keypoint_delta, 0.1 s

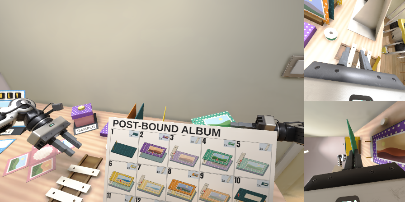R 351 361 421, -87 19 45, 28 95 14, 4. L -275 369 307, 72 67 -19, -8 -19 -98, 30. Base. Camera 1277, 0 49 87, 100 0 0

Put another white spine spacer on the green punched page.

R531538486503490505496483500 L476538489495509508503496509 B500500500
